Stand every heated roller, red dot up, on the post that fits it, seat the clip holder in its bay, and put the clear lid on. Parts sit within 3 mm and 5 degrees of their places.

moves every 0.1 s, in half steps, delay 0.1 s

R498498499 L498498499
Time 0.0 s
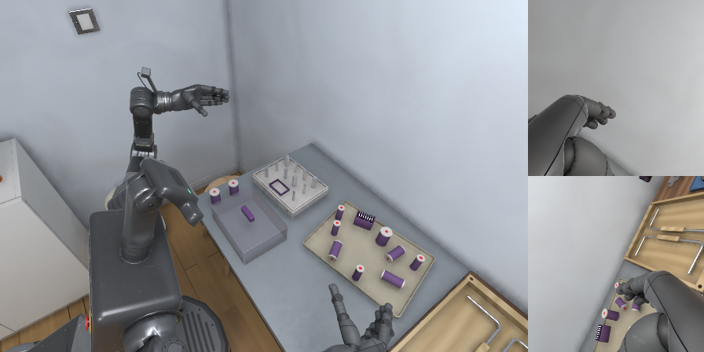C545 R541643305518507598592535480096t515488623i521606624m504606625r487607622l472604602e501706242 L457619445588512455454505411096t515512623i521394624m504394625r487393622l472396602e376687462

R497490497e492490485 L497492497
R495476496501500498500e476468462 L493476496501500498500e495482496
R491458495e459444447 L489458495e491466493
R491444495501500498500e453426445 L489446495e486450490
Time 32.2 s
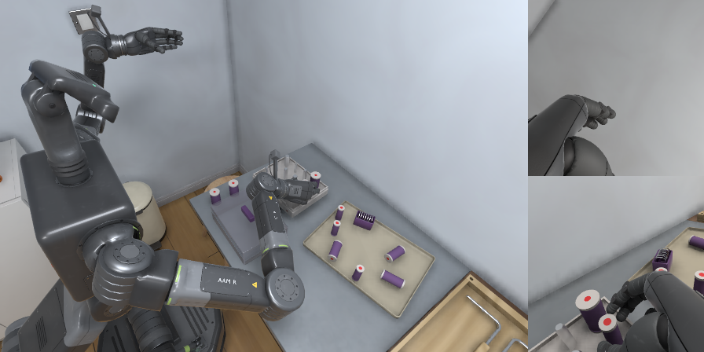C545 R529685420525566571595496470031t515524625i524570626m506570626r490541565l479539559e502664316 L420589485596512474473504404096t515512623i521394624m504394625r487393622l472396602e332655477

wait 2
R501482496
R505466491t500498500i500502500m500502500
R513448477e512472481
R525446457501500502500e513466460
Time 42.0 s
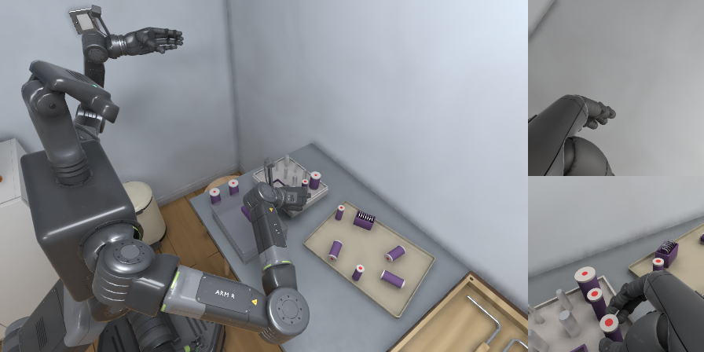C545 R520685413506571571600501491026t515526624i524567626m506568625r490543556l478541551e503660303 L420589485596512474473504404096t515512623i521394624m504394625r487393622l472396602e332655477

Rr500499504
Rr500499507
Rr500499505l500500502
Rr500498503
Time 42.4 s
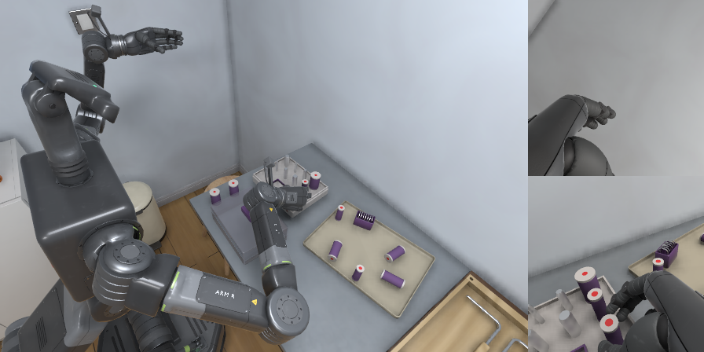C545 R520685413506571571600501491030t515524624i524569626m506569625r490541563l479539556e503660303 L420589485596512474473504404096t515512623i521394624m504394625r487393622l472396602e332655477

Rr500500502l500500502
Rr500500501
Rl500500502
R501490496
R503476497
R512458493500502500500
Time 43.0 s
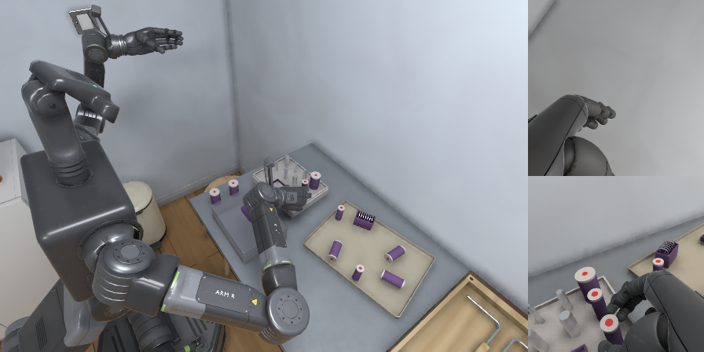C545 R520684413506571571600501491030t515524624i524569626m506569625r490540566l478539559e503660303 L420589485596512474473504404096t515512623i521394624m504394625r487393622l472396602e332655477

R527446487498506499500
R555448476496510501500t500498500i500503500m500502500
R582464467496514501500e507466483
R603486459494516500500t500498500m500502500
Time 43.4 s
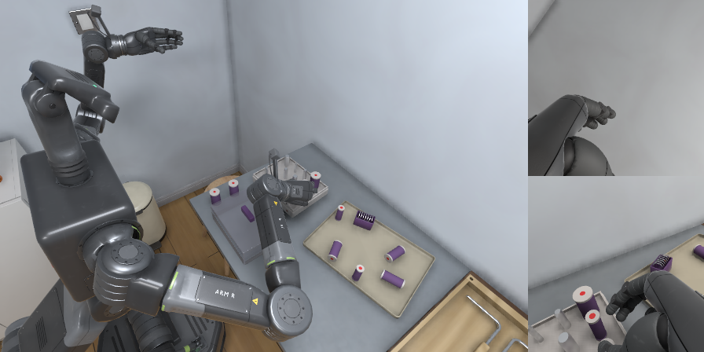C545 R525675411508572569599501487031t515524624i524570626m506570625r490540566l478539559e504656303 L420589485596512474473505404096t515512623i521394624m504394625r487393622l472396602e332655477

R615508454494518500500
R611526455494518500500
R597534459494516500500
R571532470494512500500
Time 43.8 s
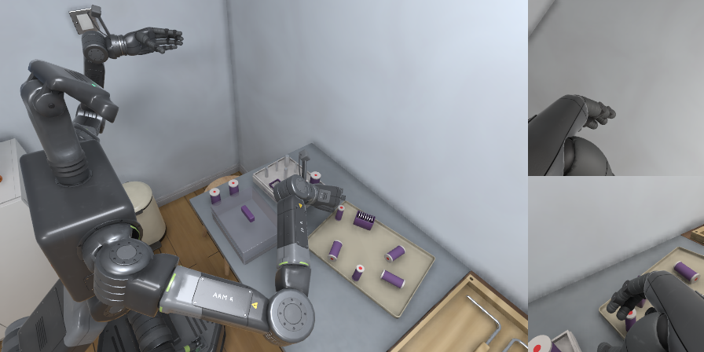C545 R547676403515575565597501476035t515522624i524572626m506572625r490540566l478539559e505653300 L420589485596512474473504404096t515512623i521394624m504394625r487393622l472396602e332655477

R547526480496508499500e501502502
R524518488498506499500e501500502
R510508495
hold
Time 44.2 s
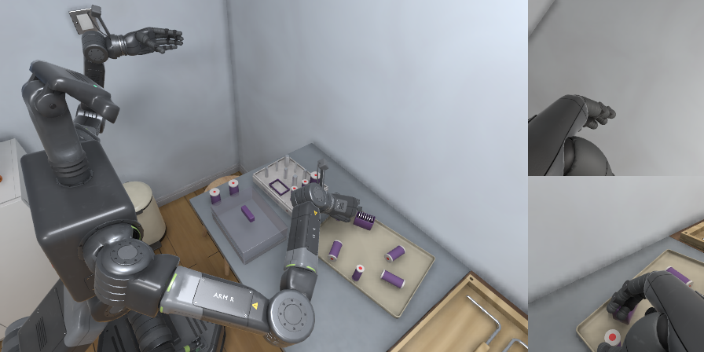C545 R558682398519577561595500470035t515522624i524572626m506572625r490540566l478539559e505653300 L420589485596512474473504404096t515512623i521394624m504394625r487393622l472396602e332655477

hold
R499498498
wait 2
R499508498
R498518499501498498500
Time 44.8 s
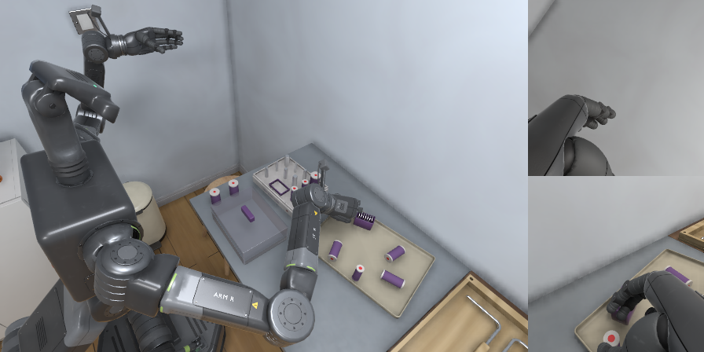C545 R559683398519577561595500469035t515522624i524572626m506572625r490540566l478539559e505653300 L420589485596512474473505404096t515512623i521394624m504394625r487393622l472396602e332655477

R498530499
R498536499t500503500i500497500m500497500
R498534499t500504500i499497500m500499500
R498526499t500509498i499495499m500497499r500500498l501500498
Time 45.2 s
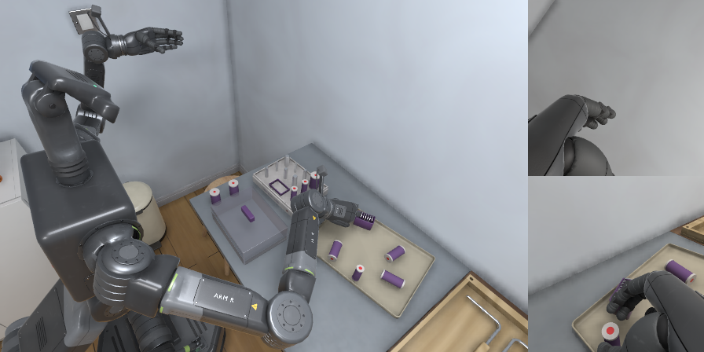C545 R559689398519577561595500470032t515523624i524571626m506570625r490540566l478539559e504656300 L420589485596512474473504404096t515512623i521394624m504394625r487393622l472396602e332655477

R501512498t500502500i500498500m500499500r499500500l501500500
Rt500499500i501500500r500500501
Ri500501500r500500501
R499498498t500501500i500497500m500498500l500500501
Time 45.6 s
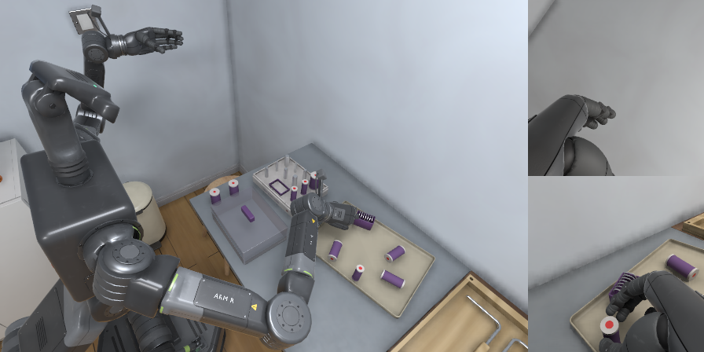C545 R559692398519576561595500470028t515526624i524568625m506569625r490540566l479539559e503658300 L420589485596512474473505404096t515512623i521394624m504394625r487393622l472396602e332655477

Rt500504500i500495500m500495500
hold
Rt500504500i500495500m500495500
Rt500503500i500495500m500495500
Rt500501500
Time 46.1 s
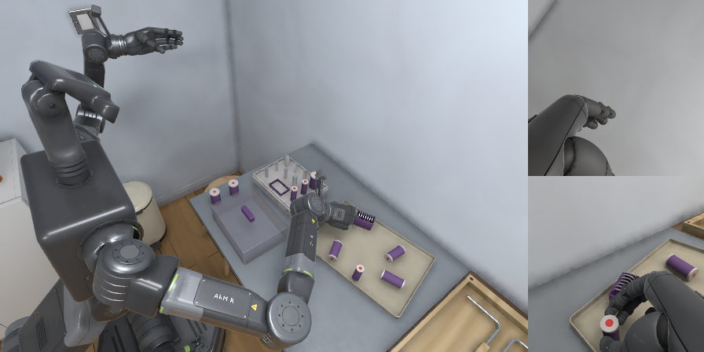C545 R559692398519577561595500470019t515529624i524564625m506564625r490540566l479539560e503658300 L420589485596512474473505404096t515512623i521394624m504394625r487393622l472396602e332655477

Rt500503499i499499499m500500499r500500499l500500499
Rt501508498i499498499m500499499r500500497l500500498
Rt501512496i499496498m500498498l501500497
Rt501510497r500500497
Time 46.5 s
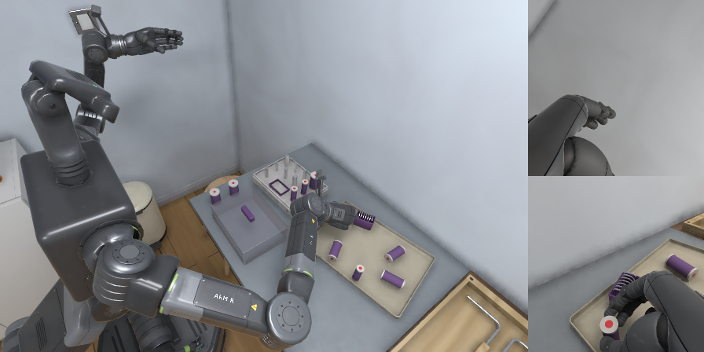C545 R559692398519577561595500470017t515530624i524562625m506562625r490540565l478539559e503658300 L420589485596512474473505404096t515512623i521394624m504394625r487393622l472396602e332655477

Rt501510497i499493498m499495498r500500497l501501497
Rt501509498r500500497
Rr500500497l500501498
Rm500496499r500500497l500500498
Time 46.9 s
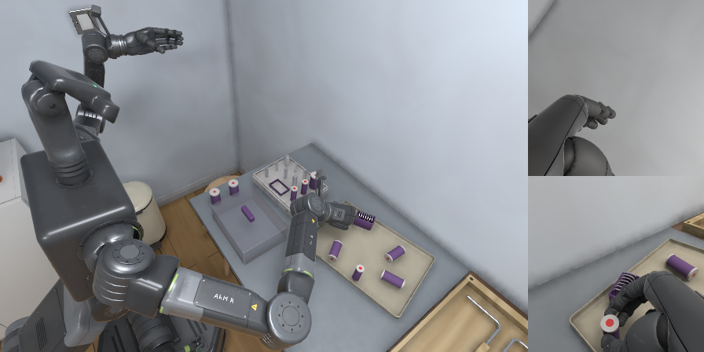C545 R559692398519577561595500470015t515531624i524562625m506562624r490540561l479540555e503658300 L420589485596512474473505404096t515512623i521394624m504394625r487393622l472396602e332655477

hold
Rr500501497l500501498
R498498499
hold
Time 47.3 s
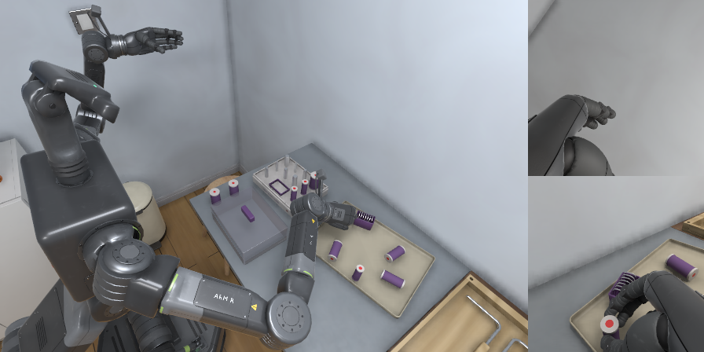C545 R559692398519577561595500470016t515531624i524562625m506561625r490541558l479541553e503658300 L420589485596512474473505404096t515512623i521394624m504394625r487393622l472396602e332655477

Rt502510497r500501499l500501499
hold
hold
R500484500r499501499l500500499
R498466501
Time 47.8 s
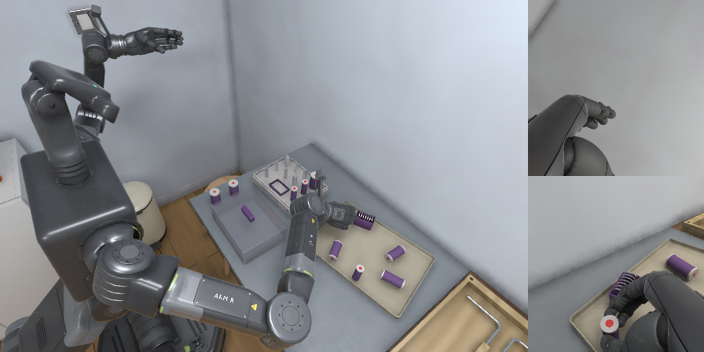C545 R558692398519577561595500470015t515531624i524562625m506562625r490542557l478542551e503658300 L420589485596512474473505404096t515512623i521394624m504394625r487393622l472396602e332655477

R493440509500498500500e509474505
R486422519500494500500e513466512
R472410540500490500500e515464527
R458408561500484500500e514468546
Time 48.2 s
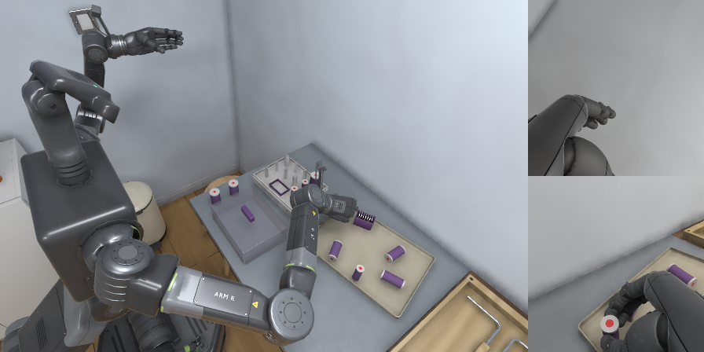C545 R557682400518577562596500472015t515531624i524562625m506561625r490542556l478542551e505653301 L420589485596512474473505404096t515512623i521394624m504394625r487393622l472396602e332655477

R444420580499480502500e512472562
R436436592499478502500e509476571
R432456599499476502500e505484578
R431470603500474500500e500488581
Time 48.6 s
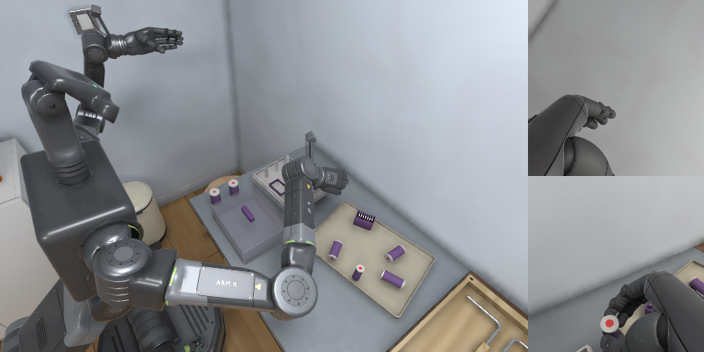C545 R547667415510577563599501484015t515531624i524562625m506561625r490542556l478542551e507648312 L420589485596512474473505404096t515512623i521394624m504394625r487393622l472396602e332655477

R429484604500474500500e493494581
R432496601500476500500e490498580
R437510588500478500500e486504571
R450522573500482500500e485508558
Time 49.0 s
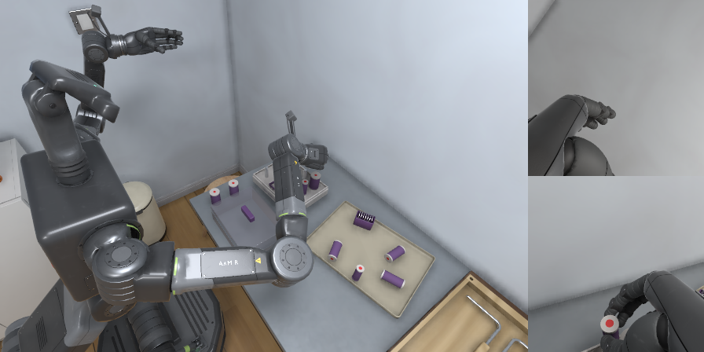C545 R533663437499577563600501501015t515531624i524562625m506561625r490542556l478542551e506646328 L420589485596512474473504404096t515512623i521394624m504394625r487393622l472396602e332655477

R466526546500488500500
R480526526500492500500
R494514507
hold
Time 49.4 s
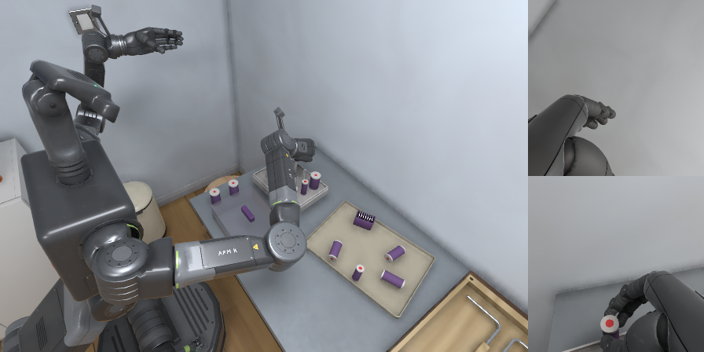C545 R525668448493578562599501511015t515531624i524562625m506561625r490542556l478542551e504648337 L420589485596512474473504404096t515512623i521394624m504394625r487393622l472396602e332655477

R501498496502500501500
hold
R499498498t500510497m500497499r500501500
R499500498
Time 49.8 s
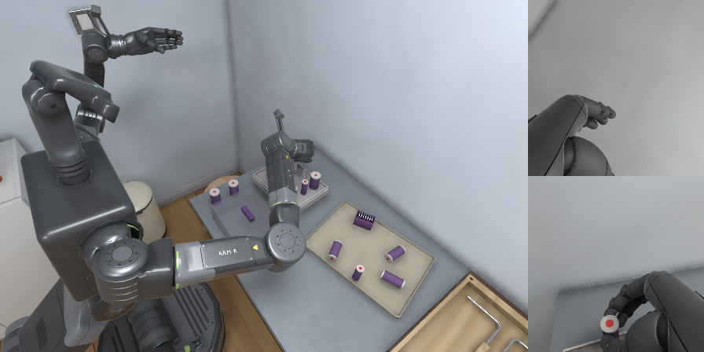C545 R525669448492577563599501511015t515531624i524562625m506561625r490542556l478542551e504649337 L420589485596512474473505404096t515512623i521394624m504394625r487393622l472396602e332655477

R497504497499500498500
R497508497497500497500
R499510498
R499510498
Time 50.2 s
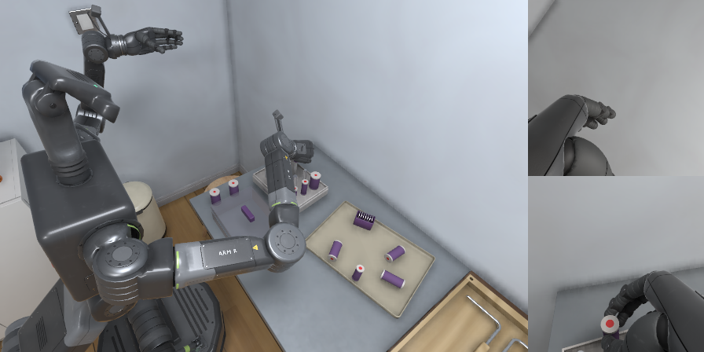C545 R524670448493578562599500511015t514531624i524562625m506562625r490543556l478542551e504649337 L420589485596512474473504404096t515512623i521394624m504394625r487393622l472396602e332655477

R499510498
R499510498
R501510498
R501508496
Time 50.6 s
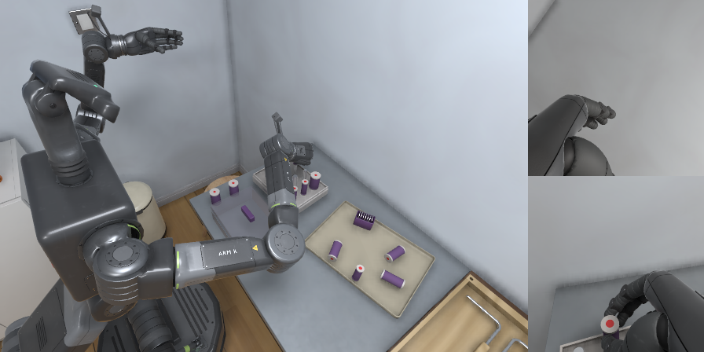C545 R524673448493578562599500511015t514531624i524562625m506562625r490543556l478542551e503650337 L420589485596512474473504404096t515512623i521394624m504394625r487393622l472396602e332655477

Rt502508498i499495498m500497499
hold
hold
R499508498
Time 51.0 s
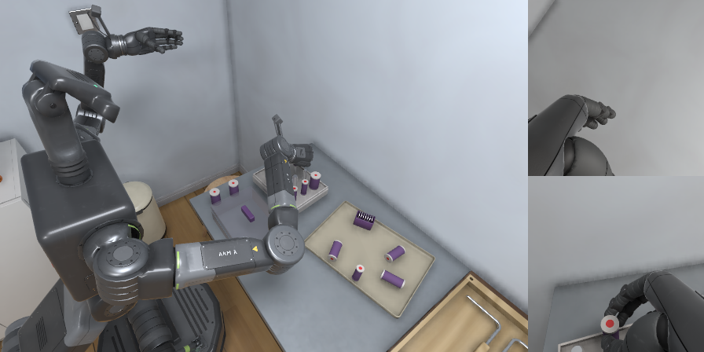C545 R524674448493578562599500511016t514531624i524562625m506562625r490543556l478542551e503651337 L420589485596512474473504404096t515512623i521394624m504394625r487393622l472396602e332655477

R499520498
R499532498
R501534498
R501534498
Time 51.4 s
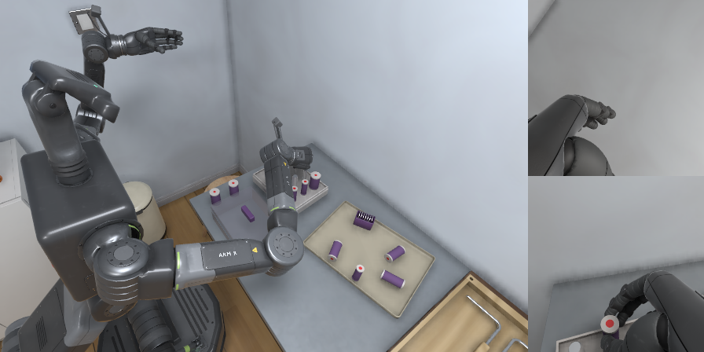C545 R524678448493578562599500511016t515531624i524562625m506562625r490543556l478542551e503653336 L420589485596512474473504404096t515512623i521394624m504394625r487393622l472396602e332655477

R501528498t501506498i499496499m500498499
R499514498t500502500i500499500m500499500
Rt500499500i500501500m500501500
Rt500499500i500501500m500502500
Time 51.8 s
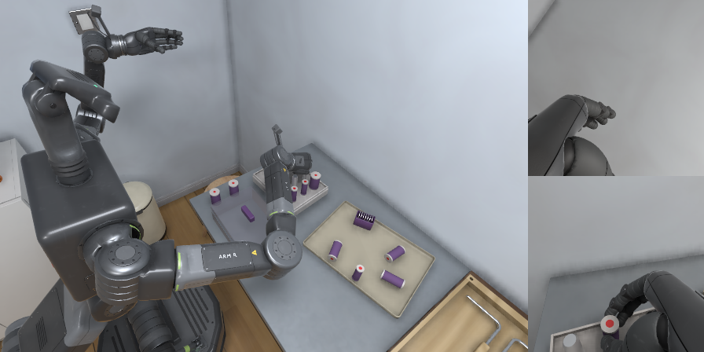C545 R524684448493578562599500511016t515531624i524562625m506562625r490543556l478542551e502656336 L420589485596512474473504404096t515512623i521394624m504394625r487393622l472396602e332655477

Rt500498500i500502500m500502500
Rt500498500i500502500m500503500
Rt500495500i500505500m500506500r500499501l500499501
Rr500500503
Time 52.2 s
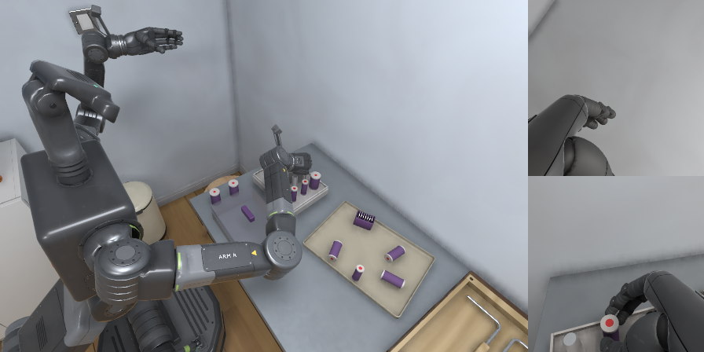C545 R524684448493578562599500511022t514528624i524565625m506565625r490543556l478542551e502656336 L420589485596512474473504404096t515512623i521394624m504394625r487393622l472396602e332655477

Rr500499504l501498505
Ri500502500r500497505l501499504
Rr500498506l501498504
Rl501499505
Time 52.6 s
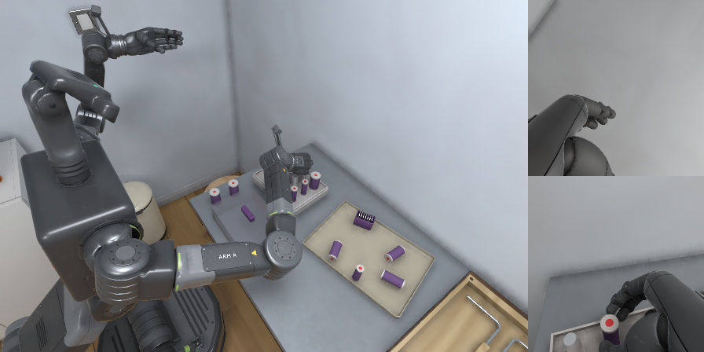C545 R524684448493578562599500511030t514525624i524569625m506570625r490541561l478540555e502656336 L420589485596512474473504404096t515512623i521394624m504394625r487393622l472396602e332655477

Rr500501503
Rr500500502
hold
hold
R502486494500502500500e504486499
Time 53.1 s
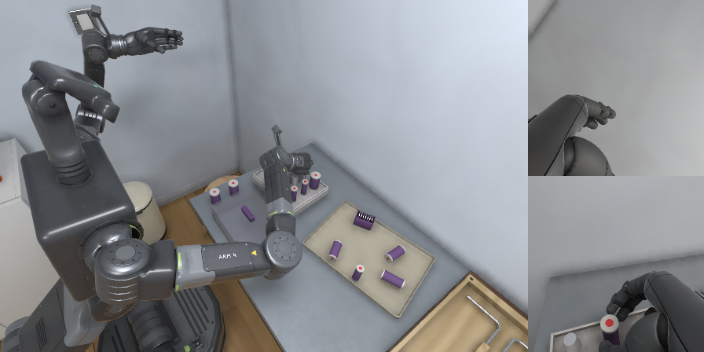C545 R524684448493578562599500511030t514524624i524570625m506570625r490540566l479539559e502656336 L420589485596512474473504404096t515512623i521394624m504394625r487393622l472396602e332655477

R503472488
R507456469502506501500
R512454445502510501500t501496500i500503500m500503500
R520460414504516499500t501494500i500506500m500506500
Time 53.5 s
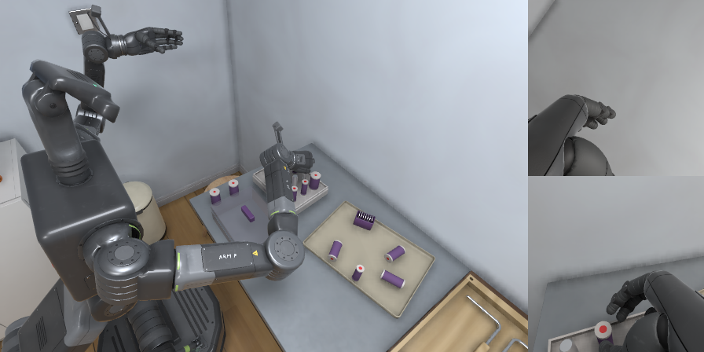C545 R525678444495578562600500508030t514524624i524570625m506570625r490540566l479539559e503654334 L420589485596512474473504404096t515512623i521394624m504394625r487393622l472396602e332655477

R525474393504520499500i500505500e515496413
R528488379504522499500e510498401
R529496377504522499500e504500399
R529506377504524499500e496504397
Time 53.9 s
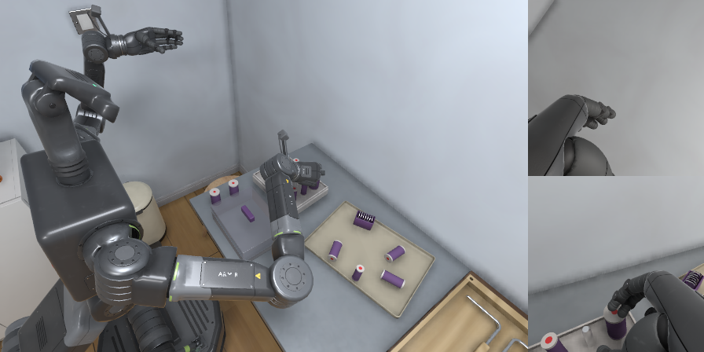C545 R531674424504576565600499495041t515519624i524575625m506575625r490540566l479539559e506653318 L420589485596512474473505404096t515512623i521394624m504394625r487393622l472396602e332655477

R529512377504524499500e490502397
R529516377504524499500e484498398
R528522379504522501500
R528526379504522499500
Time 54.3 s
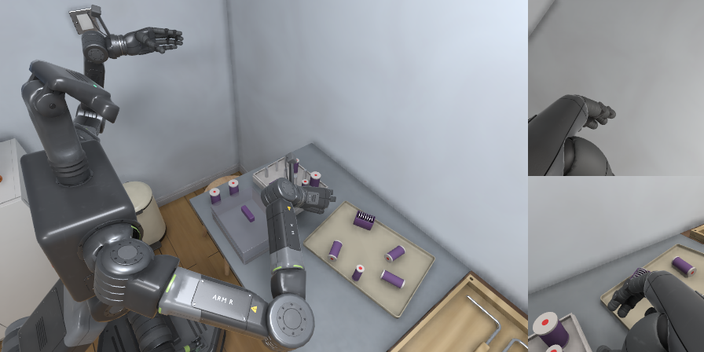C545 R537676399515574565598499478042t515519624i524575625m506576625r490540566l479539559e504653297 L420589485596512474473505404096t515512623i521394624m504394625r487393622l472396602e332655477

R528528379504522499500
R527532383504522499500
R526536389504522499500e463478419
R524540403502520499500e467478434
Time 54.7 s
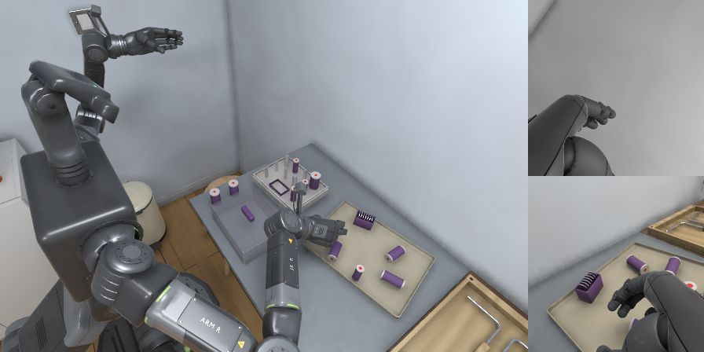C545 R543683376526572565593500464042t515519624i524575625m506576625r490540566l479539559e497652278 L420589485596512474473505404096t515512623i521394624m504394625r487393622l472396602e332655477

R519538420502516501500
R513534448502510501500
R506528471
R503516488500502500500
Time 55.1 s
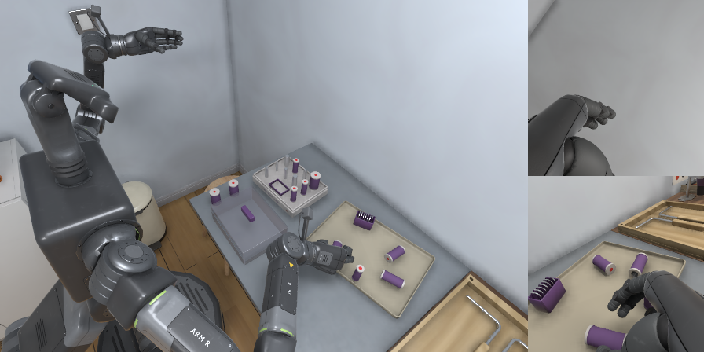C545 R547690362532571563589500455042t515519624i524575625m506576625r490540566l479539559e492648267 L420589485596512474473505404096t515512623i521394624m504394625r487393622l472396602e332655477

hold
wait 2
R498498499
R498500499
R498508499
